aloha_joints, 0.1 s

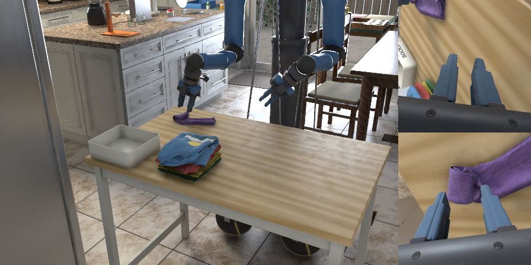R joints 7 -6 108 -17 -101 0, 391 -317 849, -3 -28 -96, 18 94 -28, 43. L joints -7 -22 122 41 -81 24, 338 37 909, 20 -68 -71, -20 68 -71, 22. Torso joints 734. Base. Camera 1888 572 1505, -80 -44 -41, -47 88 -3
[-0.128, -0.392, 2.136, 0.715, -1.412, 0.420, 0.23, 0.121, -0.098, 1.878, -0.291, -1.763, 0.001, 0.46, 0.734, 0.000, 0.000, 0.000]

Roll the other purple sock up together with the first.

[-0.128, -0.392, 2.136, 0.714, -1.412, 0.420, 0.23, 0.256, -0.082, 1.876, -0.180, -1.771, -0.021, 0.46, 0.734, 0.000, 0.000, 0.000]
